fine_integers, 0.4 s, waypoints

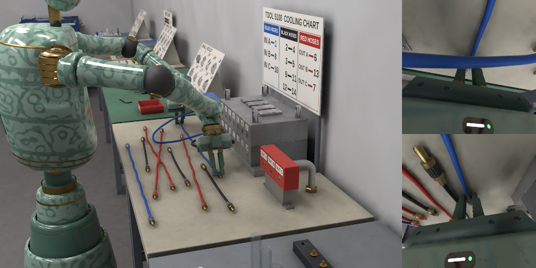R 527 -312 16, 0 -44 -90, 100 0 0, 14. L 520 295 16, 1 43 -90, -100 1 0, 15. Base. Camera 128 -1771 656, 22 92 -32, 97 -24 -4
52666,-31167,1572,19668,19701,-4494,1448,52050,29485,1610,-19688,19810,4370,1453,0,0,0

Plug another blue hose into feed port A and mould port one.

52666,-31167,2772,19802,19682,-4537,22,52050,29485,2610,-19518,19940,4313,41,24,0,3
